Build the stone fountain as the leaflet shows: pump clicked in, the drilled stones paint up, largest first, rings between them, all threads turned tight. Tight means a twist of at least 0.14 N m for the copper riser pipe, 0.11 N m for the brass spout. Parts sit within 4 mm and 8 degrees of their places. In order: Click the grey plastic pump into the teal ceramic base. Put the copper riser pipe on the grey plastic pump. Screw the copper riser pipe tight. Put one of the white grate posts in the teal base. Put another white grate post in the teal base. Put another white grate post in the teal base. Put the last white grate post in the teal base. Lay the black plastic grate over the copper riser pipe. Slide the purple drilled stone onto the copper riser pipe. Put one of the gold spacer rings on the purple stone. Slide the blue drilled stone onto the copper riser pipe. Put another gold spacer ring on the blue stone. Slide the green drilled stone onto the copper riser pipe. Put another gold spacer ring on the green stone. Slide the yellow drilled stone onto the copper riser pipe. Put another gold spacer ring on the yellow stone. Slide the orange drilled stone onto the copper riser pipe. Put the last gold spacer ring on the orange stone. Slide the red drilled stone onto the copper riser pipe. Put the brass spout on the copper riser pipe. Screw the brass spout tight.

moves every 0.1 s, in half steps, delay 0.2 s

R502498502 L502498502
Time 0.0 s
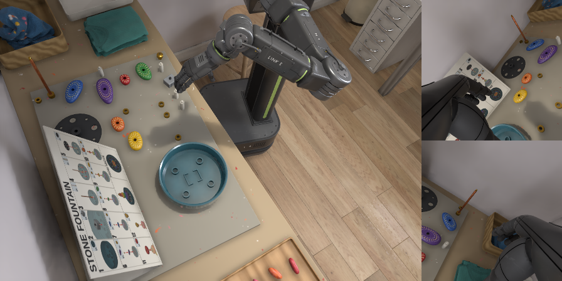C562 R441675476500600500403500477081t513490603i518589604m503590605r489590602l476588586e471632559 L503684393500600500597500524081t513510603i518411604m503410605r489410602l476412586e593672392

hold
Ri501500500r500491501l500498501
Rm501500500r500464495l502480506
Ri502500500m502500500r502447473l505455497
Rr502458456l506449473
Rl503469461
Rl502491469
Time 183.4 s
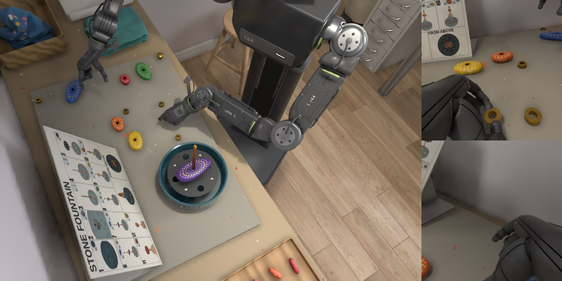C562 R416734426515590460415492448048t513498605i513580605m506537563r492534556l482533550e457666519 L478756413464585539573500569009t515476590i515447591m505462553r492466548l482465543e576716371

L546362422500500500500e538428421
L548360408e546420420
L546360402e549414424
L543360397e553408429
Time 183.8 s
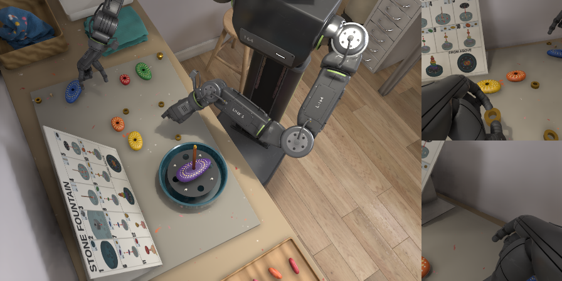C562 R416734426515590460415492448048t513498605i513580605m506537563r492534556l482533550e457666519 L485733399463585538572500569009t515476590i515447591m505462553r491465547l482465543e581705359

L541360395e555408437
L544362391e563408444
L546366387e567412453
L549374380e572418462
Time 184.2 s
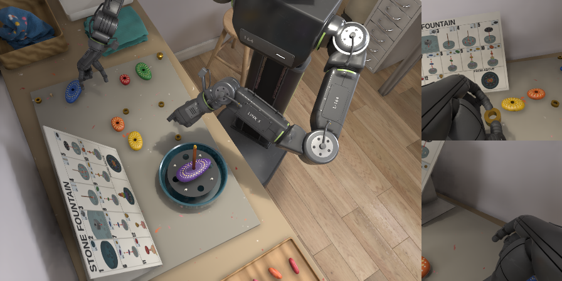C562 R416734426515590460415492448048t513498605i513580605m506537563r492534556l482533550e457666519 L490714385463585538572500569009t514476591i515447591m505462553r491465547l482465543e590691348

L552386374e575428470
L555418372e580448479
L553452380
L544494407
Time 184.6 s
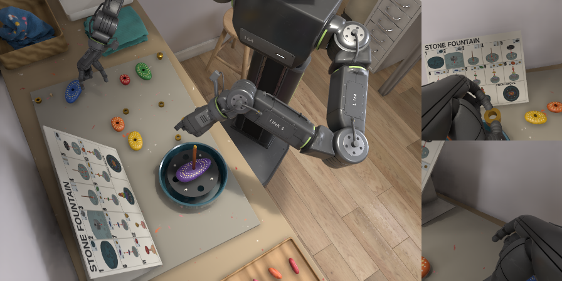C562 R416734426515590460415492448048t513498605i513580605m506537563r492534556l482533550e457666519 L499695362464585539572500569009t514476591i515447591m505462553r491465547l482465543e602679343

L531522438
L517528468
hold
hold
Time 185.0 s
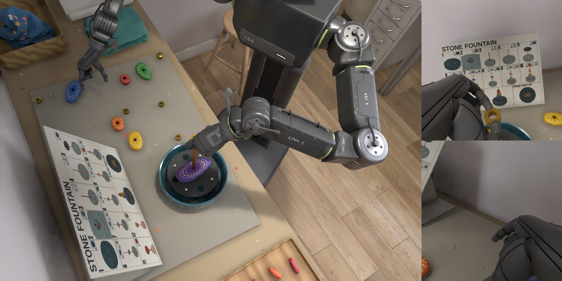C562 R416734426515590460415492448048t513498605i513580605m506537563r492534556l482533550e457666519 L503698352464585539573500569009t514476591i515447591m505462553r491465547l482465543e610679342

hold
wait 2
L504504501
L504510501
L502516500
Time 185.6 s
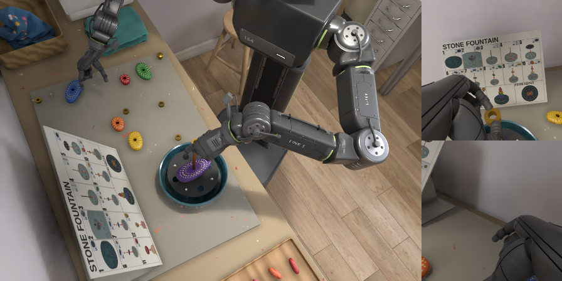C562 R416734426515590460415492448048t513498605i513580605m506537563r492534556l482533550e457666519 L503698352464585539572500569009t514476591i515447591m505462553r491465547l482465543e610680343

L502522500500500502500
L502524500
L504530501
L504544501
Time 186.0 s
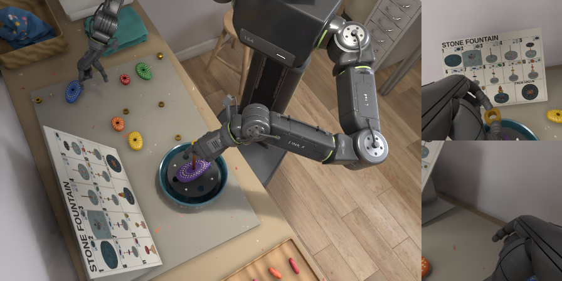C562 R416734426515590460415492448048t513498605i513580605m506537563r492534556l482533550e457666519 L503701352463585539573500569009t514476591i515447591m505462553r491465547l482465543e611682343

L504560501
L502578500
L504594501
L504604503e506544515
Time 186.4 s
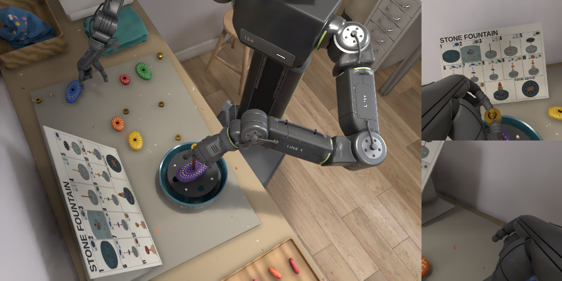C562 R416734426515590460415492448048t513498605i513580605m506537563r492534556l482533550e457666519 L503709352463585539573500569009t514476591i515447591m505462553r491465547l482465543e612686344

L504608501e506542515
L504606503
L504598501
L504580503498498500500
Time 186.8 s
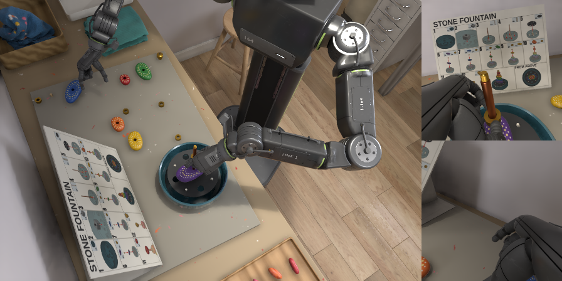C562 R416734426515590460415492448048t513498605i513580605m506537563r492534556l482533550e457666519 L503727352463585539573500569009t514476591i515447591m505462553r491465547l482465543e613693347

L504560501t500495498i501506498r500499500
L502536502t500498499i500502499
L502516500500500500500t500501500i500499500r500501500
Lt500502500r500501500
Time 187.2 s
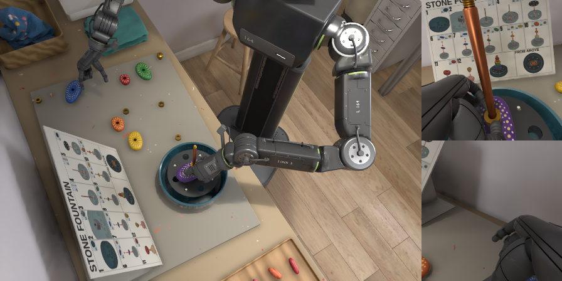C562 R416734426515590460415492448048t513498605i513580605m506537563r492534556l482533550e457666519 L504738352463585538572500569009t514476590i515447592m505462553r491464547l482465543e613698349

Lt500503500i500498500
Lt500503500i500498499
Lt499505500i499494499m500500501r500500501l500500501
Lt499505500i499493500m500501505l500501503
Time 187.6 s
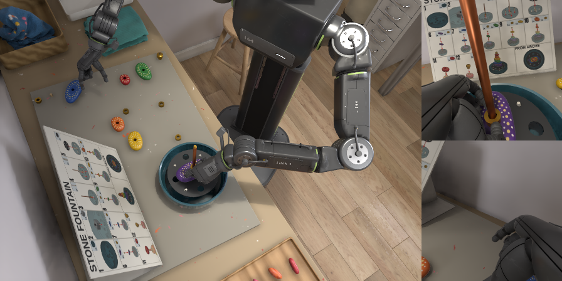C562 R416734426515590460415492448048t513498605i513580605m506537563r492534556l482533550e457666519 L503739352463585538572500569012t514478591i515445592m505462553r491465547l482465543e612699349

Lm500502506r500501505
R502500502t500499500i500502500 L504498499t500501500m500501506r500501504l501502503
R495506507500506500500 L514488490m500500505l501501503
R484514514498512500500i500501500 L530474476498498502500r500500502l501501503
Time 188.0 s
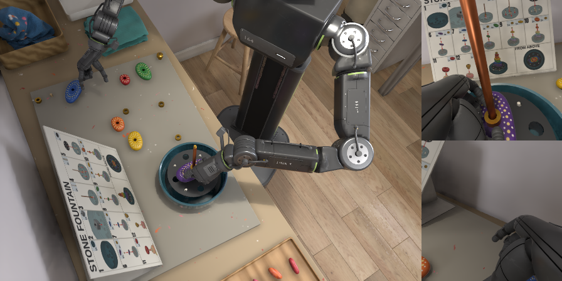C562 R416734426515590460415492448048t513498605i513580605m506537563r492534556l482533550e457666519 L503739352463585538572500569020t513484591i514438591m505464558r491466551l482466546e613699349

R473516520498522500500 L555460455495494503500
R462516525498532500500 L582452437491488507500r500500502
R449512535499546496500 L608450421485478508500r500500502l500500501
R437512548499560494500 L628450411480470509500e623462518
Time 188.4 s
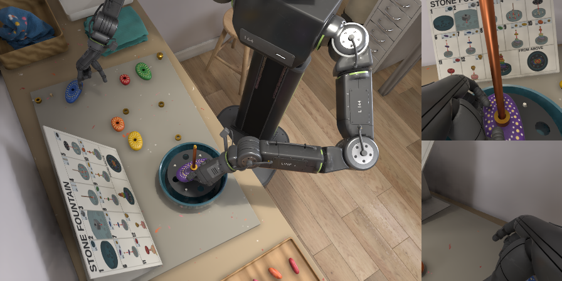C562 R412737429512590458410492457050t513497605i512582605m506537563r492534556l482533550e457666518 L510734346461585535570503571020t514483591i514438591m505464562r492466554l482467549e620695348

R430518563497570492500 L639454407477464509500e626456526
R430526569495574491500 L641456405475460508500
R431538561491570493500 L641458401473458506500
R437546544491562495500 L641460401473458504500
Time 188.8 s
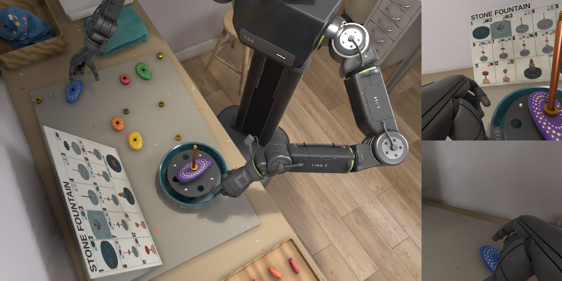C562 R401739437501589454401496490050t513497605i512582605m506537563r492534556l482533550e457667518 L530727330452586517556515582020t514483591i514438591m505464562r492466555l482467550e640689352

R453550520492548497500 L637460400474462500500
R469548502496534497500 L631460406478464501500
R485532494 L608464421484474500500
R495518495500510500500 L583470439490482499500
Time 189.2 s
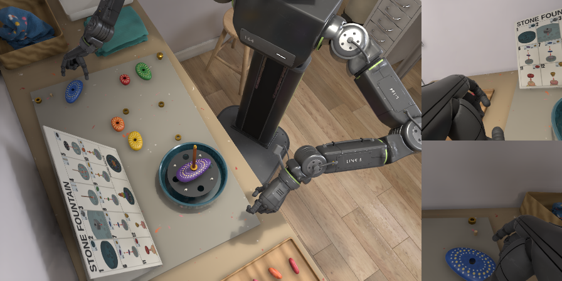C562 R393746442491587451402499517050t513497605i512582605m506537563r492534556l482533550e454669512 L549721316449586496539527588020t514483591i514438591m505464562r492466555l482467550e655682359

L552480463
hold
L511494493498498500500
hold
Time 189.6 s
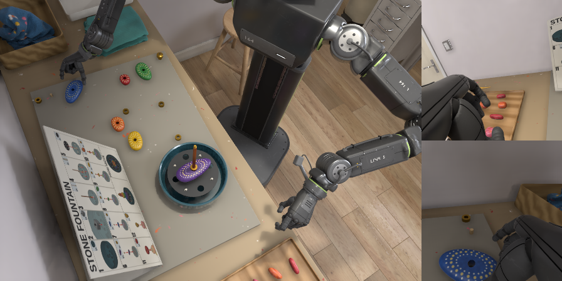C562 R391749441488587452403500523050t513497605i512582605m506537563r492534556l482533550e453671510 L562717306450586487530532590020t514483591i514438591m505464562r492466555l482467550e660677362

L502498500
hold
hold
hold
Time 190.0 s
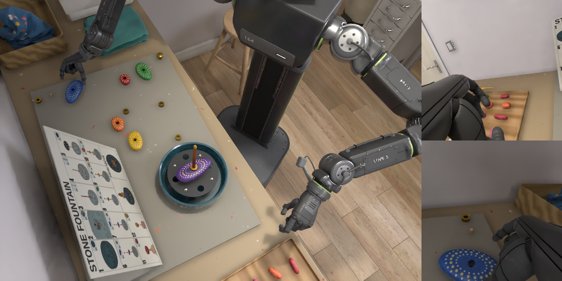C562 R391749441488587452403500523050t513497605i512582605m506537563r492534556l482533550e453671510 L562716305450586486530532590020t514483591i514438591m505464562r492466555l482467550e661677362

L502500502
L500500502
hold
L500500502
L502500502
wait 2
R501508494
R500518488498498500500
R499530480
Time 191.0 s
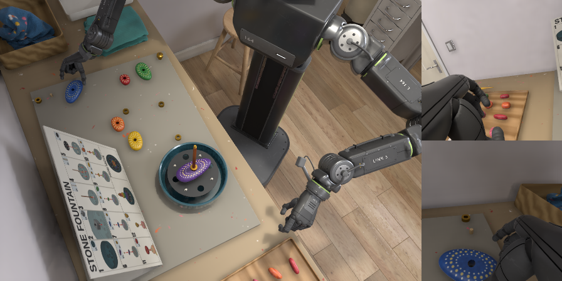C562 R391750440488587452403500523050t513497605i512582605m506537563r492534556l482533550e453671510 L562716305450586486530532590020t514483591i514438591m505464562r492466555l482467550e660677362

R497538477t500502500i500497500
R497538477t500504500i500495500
R497532481t500504500i500495500
R500522488t500504500i500495500
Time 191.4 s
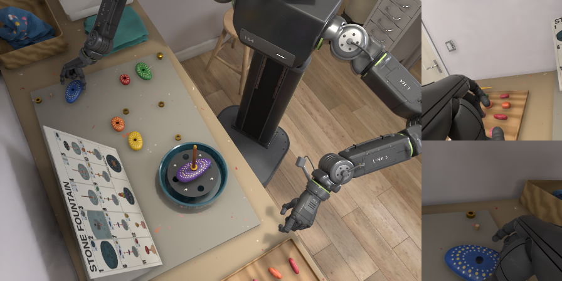C562 R390756437489587451403500522045t513500605i513578605m506537563r492534556l482533550e451673505 L562717305450586486530532590020t514483591i514438591m505464562r492466555l482467550e660677362

Rt500503500i500495500
Rt500503500i500495500
Rt500503500i500495500
Rt500503500i500501500
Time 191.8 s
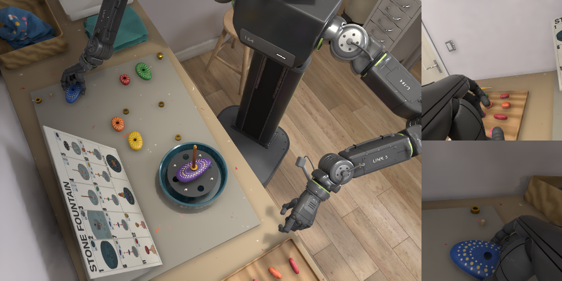C562 R390758435489587451403500523038t513504605i513573605m506537563r492534556l482533550e450675502 L562716305450586486530532590020t514483591i514438591m505464562r492466555l482467550e661677362

Rt500503500i500501500
Rt500503500
Rt500503500
Rt500503500
Rt500503500
Rt500499500
Rt500506499i500492500m500500499r500500499
Rt501514498i501483499m500500497r500500497l500500498
Rt501521497i502478498l501500498
Rm500500497
Rt501522496i502477496m500500497r500500498l501500498
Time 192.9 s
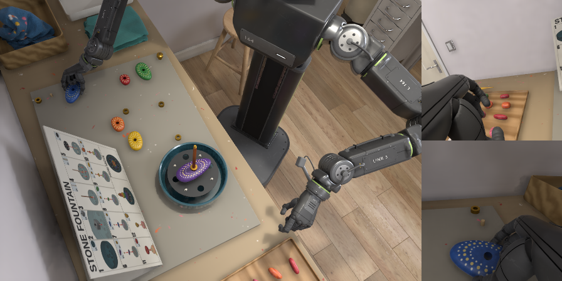C562 R390758435489587451403500523032t513510604i513571605m506537560r492534553l482533549e450675502 L562717305450586486530532590020t514483591i514438591m505464562r492466555l482467550e661677362

R502496500r500500498
R506480499500496500500m500500497r500500498l500500498
R515458494500490500500r500500498l500500498
R543434480500474500500
R578420463500458500500i502478497m500500498r500500498l500500498
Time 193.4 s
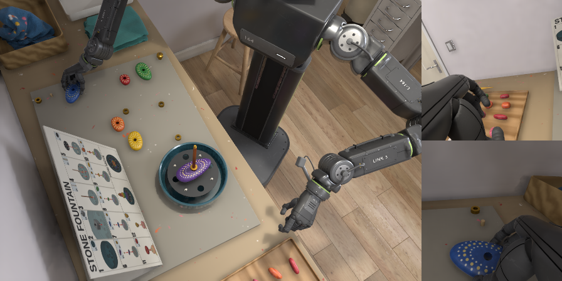C562 R391757435489587451402500522031t513510604i513571605m506537556r492533551l483533546e450674504 L562717305450586486530532590020t514483591i514438591m505464562r492466555l482467550e661677362

R609414445498442500500
R625414431498432500500
R632414422498426500500t502522496m500501498r499501499l500501499
R631414418498424500500
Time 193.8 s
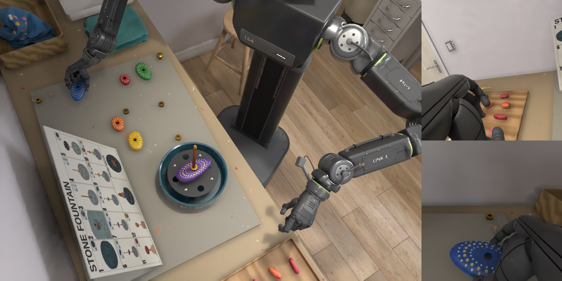C562 R405744428503587450400500495031t512510604i513571605m506537554r492533549l482533544e453669512 L562716305450586486530532590020t514483591i514438591m505464562r492466555l482467550e661677362

R629414415498424500500
R628416411498422500500
R626418409500422500500t503522496r500501499l500501499
R625418403498422500500
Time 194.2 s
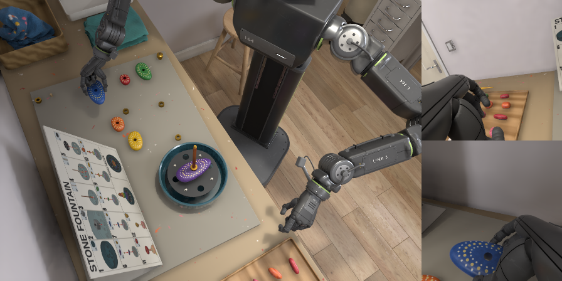C562 R426731414522587455410500456032t512510604i513571605m506538552r491534548l482534543e454668513 L562717305450586486530532590020t514483591i514438591m505464562r492466555l482467550e660677362

R625420401498422500500e471498435 Le498500498
R626422397498422498500e465494418
R626424395498422500500e464492398
R626426393500422500500e464488382
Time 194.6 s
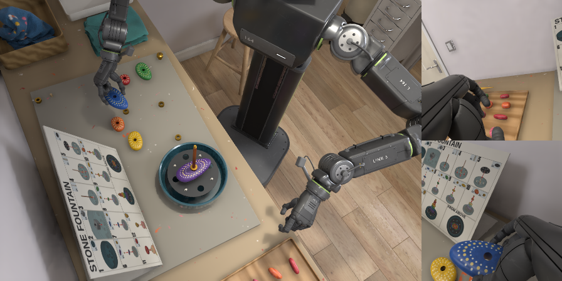C562 R446719399538587468436500423032t513510604i513571605m506538552r492535547l482535543e450668505 L562717305450586486530532590020t514483591i514438591m505464562r492466555l482467550e660677362

R628428393498422500500
R631428391498424498500
R635432390498424498500
R635434390498426498500
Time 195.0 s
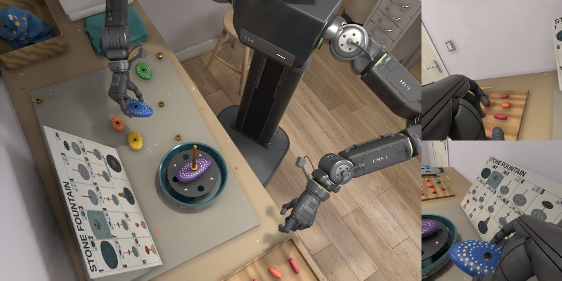C562 R466708382548587487473500404032t513510604i513571605m506538552r492535547l482535543e445666486 L562717305450586486530532590020t514483591i514438591m505464562r492466555l482467550e661677362

R633438392498428500500e519490325 Le500502500
R630442397498430500500e535492325
R621450404498436500500e550490333
R609458415498440500500e561494345
